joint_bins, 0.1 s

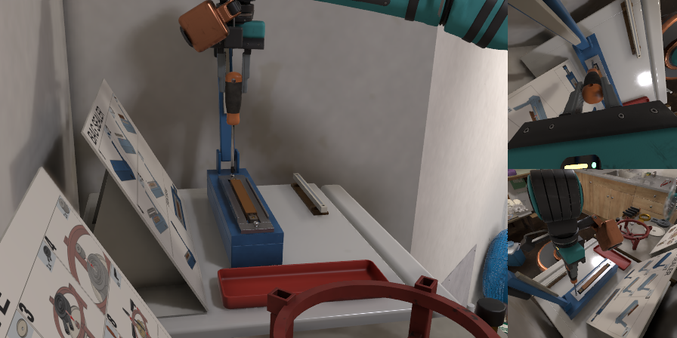R joints 36 14 67 -2 97 -106, 647 -435 255, 0 -3 -100, -94 35 -1, 31. Camera 975 570 429, -33 -89 -31, -94 34 2

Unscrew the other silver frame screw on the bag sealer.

128 128 128 128 128 170 50
